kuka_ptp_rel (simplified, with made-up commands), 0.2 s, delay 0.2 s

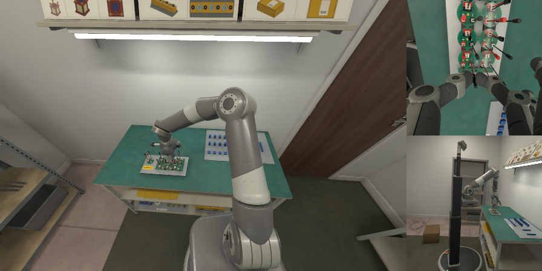R joints 6 47 50 102 -69 60 65, 561 280 166, 11 -2 -99, 97 -20 11, 0, tips 0 -13 175, 30 95 176, 0 10 177, -30 94 176. Torso joints 826. Base. Head -7 46. Camera 20 146 897, 69 -9 -72, -12 -99 0

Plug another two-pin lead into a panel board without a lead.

PTP_REL {A1 -0.69, A2 0.90, A3 -0.90, A4 -0.04, A5 -0.58, A6 -1.00, A7 1.01}
